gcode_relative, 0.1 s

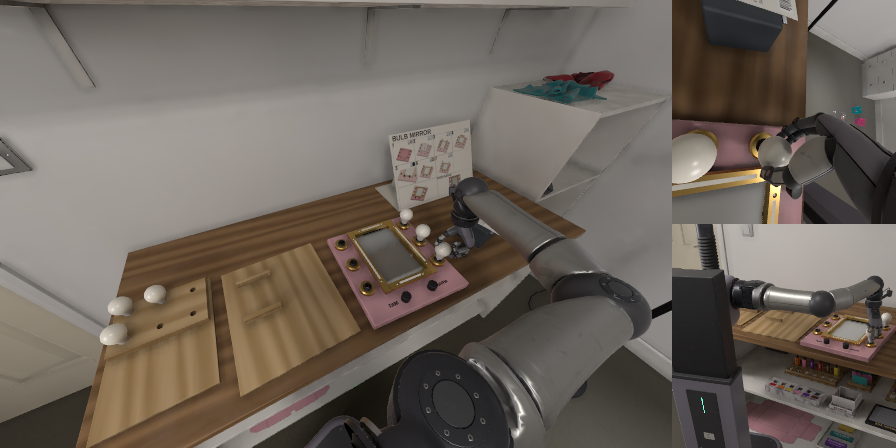R 241 -587 91, 38 29 -88, -78 -41 -47, 39, tips 12 14 104, 20 65 105, 5 65 105, -9 36 47. Base. Head -40 43. Camera 112 -56 600, 56 -47 -68, -64 -76 0

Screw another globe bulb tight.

G91 G1 X0.3 Y0.9 Z-0.1 A0.2 B-0.3 C-7.9 S24.2
M100 (thumb) -0.9 -7.0 2.0
M100 (index) 1.0 4.0 1.0
M100 (middle) 0.0 3.0 2.0
